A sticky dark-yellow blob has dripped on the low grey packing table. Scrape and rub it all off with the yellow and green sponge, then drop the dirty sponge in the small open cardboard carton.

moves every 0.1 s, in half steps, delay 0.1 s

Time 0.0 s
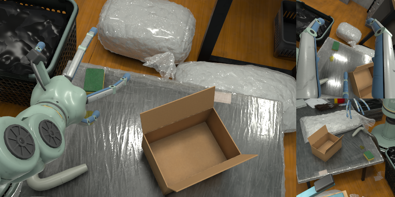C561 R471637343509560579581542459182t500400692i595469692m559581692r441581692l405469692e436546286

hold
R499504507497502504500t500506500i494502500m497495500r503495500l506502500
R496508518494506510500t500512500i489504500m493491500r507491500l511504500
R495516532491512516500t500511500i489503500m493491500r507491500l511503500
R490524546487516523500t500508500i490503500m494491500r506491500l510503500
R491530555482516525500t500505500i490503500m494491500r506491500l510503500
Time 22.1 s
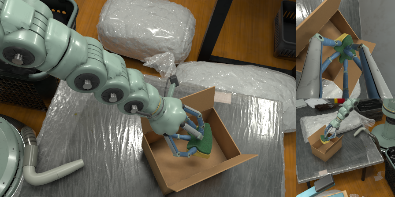C561 R544688328564577497520480404033t500470690i507498694m499499692r478530690l478493692e457590331

hold
hold
hold
hold
R498502501
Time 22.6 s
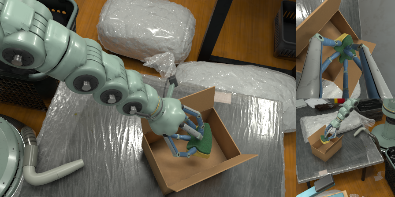C561 R544688328564577498520480404033t500470690i507498694m499499692r478530690l478493692e457590331

hold
hold
hold
R488486504
R477468508
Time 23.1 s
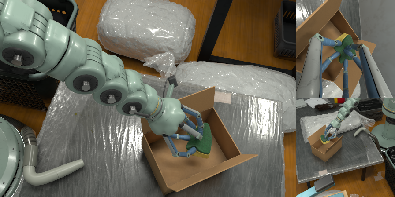C561 R542688329564577498520481404033t500470690i507498694m499499692r478530690l478493692e457588331

R465450514
R451442519
R439434526499500503500
R427438529499500507500
R421446535500500509500e459420513
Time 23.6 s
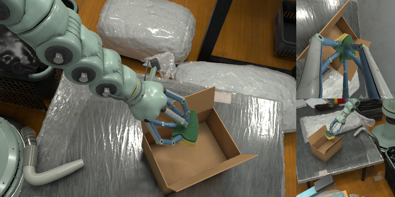C561 R528673334564577498520481404033t500470690i507498694m499499692r478530690l478493692e452566337

R416454538500502509500e455426501
R411462538500500509500e463434490
R409470537500500509500
R407480534500500509500
R405488534500500509500
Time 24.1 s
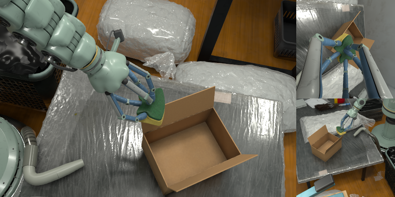C561 R504664344559581498521482404033t500470690i507498694m499499692r478530690l478493692e443551336

R407496534500500509500
R407508534500500509500
R408522535500500509500
R410530534500500509500
R413542532500500509500
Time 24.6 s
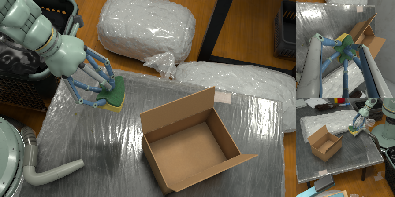C561 R478667353553585499523484404033t500470690i507498694m499499692r478530690l478493692e437551338

R419552531500500509500
R427562529499500507500
R430572526500498509500
R440580523500500509500
R449588520499500507500
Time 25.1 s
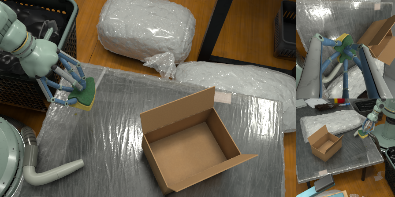C561 R459685361547588499524486404033t500470690i507498694m499499692r478530690l478493692e433567345

R461592516500500504500e488578563
R469596510500500504500e487578573
R476598510501500506500
R483594507500500504500
R490580503
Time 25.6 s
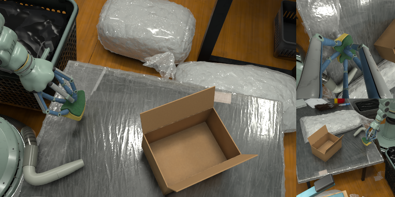C561 R452711364543590500525488404033t500470690i507498694m499499692r478530690l478493692e429588364

R493562504
R498534501
hold
R498500501
hold
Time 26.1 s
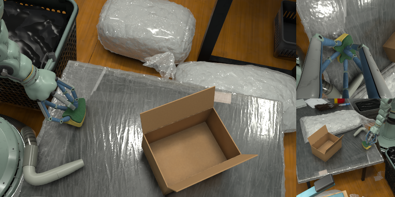C561 R451719364543591499525488404033t500470690i507498694m499499692r478530690l478493692e426597371

hold
hold
hold
hold
R502516499
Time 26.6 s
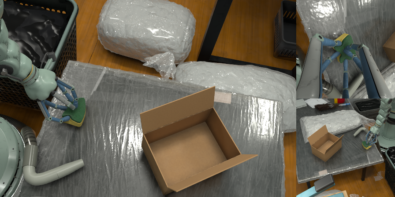C561 R450719364542591499525488404033t500470690i507498694m499499692r478530690l478493692e426597372

R502530499
R500530500
R500522500500500500500
R501516488
R500512479
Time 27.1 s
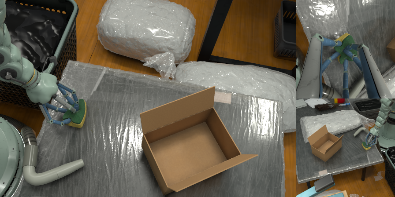C561 R450724364542591499525487404032t500470690i507498694m499498691r479529689l479493691e425602374

R500510491
R501508511
R502508526
R502508529
R500508509
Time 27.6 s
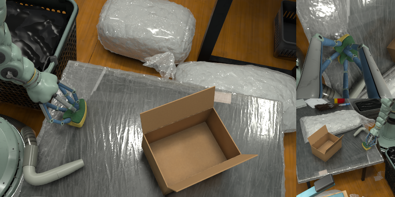C561 R450725366542591499525487404033t500471690i507498694m499498691r478530689l479493691e424602377

R501508484
R499508469
R498508467
R500508487
R499508512
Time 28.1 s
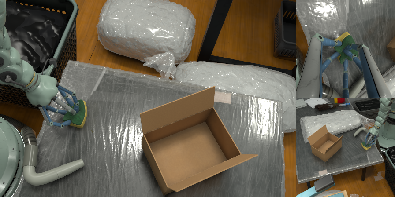C561 R451725363542591500525488404032t500470690i507498694m499498691r479529689l479493691e425602372

R500508530
R501508531
R501508511
R500508482
R498508467
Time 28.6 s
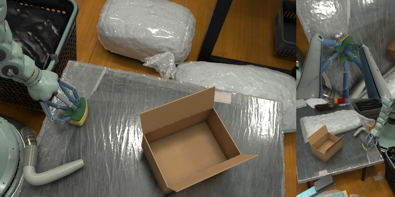C561 R451725365542591499525487404033t500471690i507498694m499498691r478530689l479493691e424602376

R497508465
R499508485
R498508513
R498508530
R499508532
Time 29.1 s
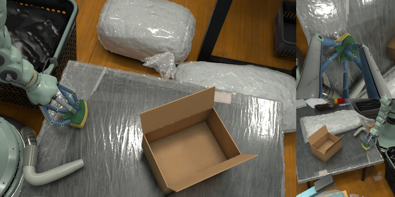C561 R451725365542591499525487404033t500471690i507498694m499498691r478530689l479493691e425602376

R500508509
R500508487
R500508482
hold
hold
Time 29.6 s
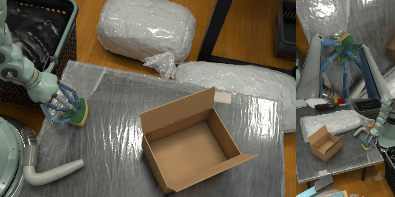C561 R451725365543590499525487404033t500471690i507498694m499498691r478530689l479493691e425602375

hold
hold
hold
R498508496
hold
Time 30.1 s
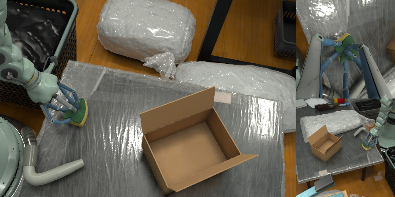C561 R451725365543591499525488404033t500471690i507498694m499498691r478530689l479493691e425602375

hold
hold
hold
hold
hold
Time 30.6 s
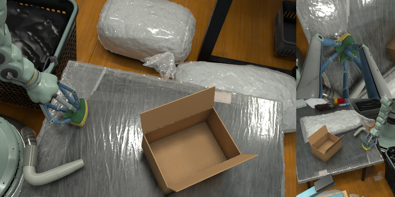C561 R451725365543590499525488404033t500471690i507498694m499498691r478530689l479493691e425602375

R500482496
R502456495
R509426495499500498500r505493499
R513404495
R515396494501500497500
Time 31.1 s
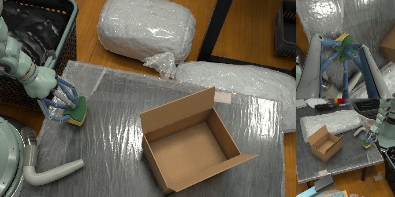C561 R452710363543590498525486404033t500470690i507498694m499498691r478530690l478493691e429588364

R524398494502500495500
R535400488502500495500
R540404486500500496500
R552408479499500494500
R560412477501500493500
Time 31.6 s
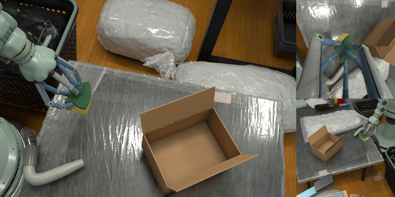C561 R461684360547588498524485404033t500470690i507498694m499498691r478530690l478493691e433566345

R571420471501500493500
R577430470501500493500
R583442469501500493500
R590454464500500491500
R592466465500500491500
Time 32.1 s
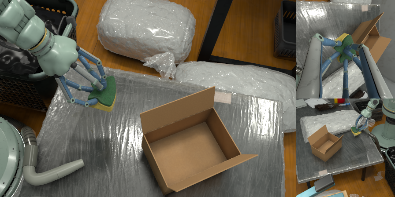C561 R482667352553585498523484404033t500470690i507498694m499498691r478530690l478493691e437551337

R596476463500500491500
R598488462501500493500
R598500462501500493500
R597514465500500491500
R595524466500500491500
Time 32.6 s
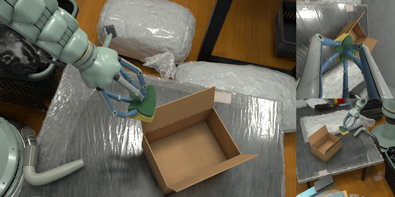C561 R509665342558581499522483404033t500470690i507498694m499498691r478530690l478493691e444553336

R588530460500502491500
R582536459497502490500
R575548467498500492500
R570556474501500493500
R567556476501500493500
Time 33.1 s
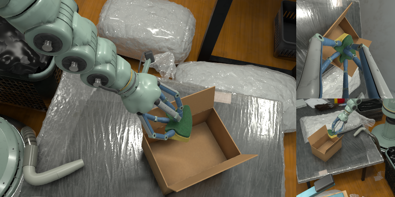C561 R531675333563578497520480404033t500470690i507498694m499498691r478530690l478493691e454569337

R560564477
R549560481
R536550488
R521532493
R507518496
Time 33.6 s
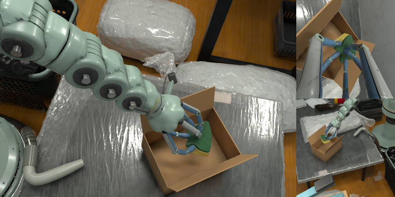C561 R543688329563577497520480404033t500470690i507498694m499498691r478530690l478493691e457589331

hold
hold
hold
R497502499
hold
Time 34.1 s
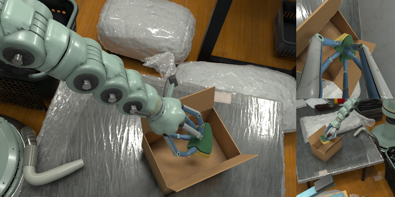C561 R544688328564577497520480404033t500470690i507498694m499498691r478530690l478493691e457590331

R499502498
R499502498
hold
hold
hold
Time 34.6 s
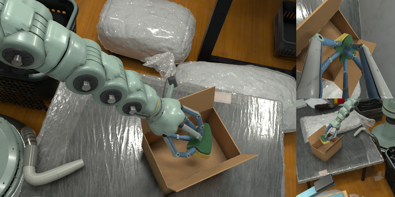C561 R543689328564577497520480404033t500470690i507498694m499498691r478530690l478493691e457590331

Rt500503499i484505492m496494495r503496499l509503496
Rt500488501i512496499m513518502r495506501l490497500
Rt500472502i543486499m532544502r487518502l469490501
Rt500470501i552483498m537551502r486519501l464488500
Rt500477499m526536498r489516499l469490498
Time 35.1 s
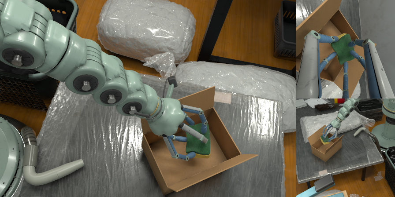C561 R543689328564577497520480404094t500443692i544486694m527537694r466546692l450484692e457590331

Rt500491499r495507499l487496498
Rt500499500i505498499r499502500l498499500
hold
R500494500t500498500i504499500m502503500r499502500l498499501
R498484501t500497500l497499500
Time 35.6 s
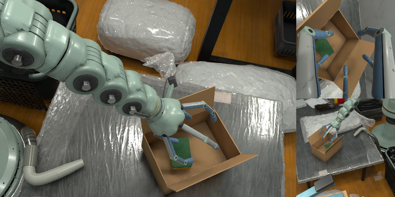C561 R543688328564577497520480404118t500434691i562480691m538553691r461553691l438480692e457590331

R488466499i503499500
R472442499
R454434499t500496500i504499500m503503500r498503500l496499500
R439440501t500491500i509497500m506508500r494508500l491497500
R436456502t500497500i503499500m502503500r498503500l497499500
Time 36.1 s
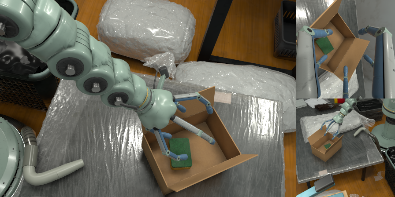C561 R534675328565576498520480404132t500427691i568478692m542558692r458558691l431478692e455571332

R446470506t500495500i506498500m503505500r496505500l495498500
R466486504t500491500i509497500m505507500r495507500l492497500
R487494500t500486500i513496500m508511500r492511500l487496500
hold
hold
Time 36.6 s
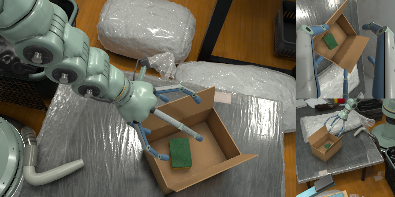C561 R526671329564576498520480404161t500413692i582473692m551570692r449570691l418473692e451564332

R500500500
hold
hold
R503498501
hold
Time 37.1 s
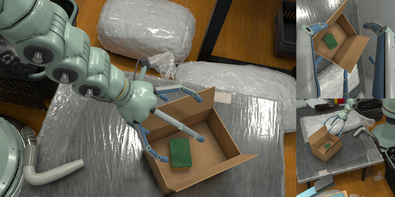C561 R526671329564577497520480404163t500412691i583473692m552571692r448571691l417473692e451564332

hold
hold
hold
hold
hold
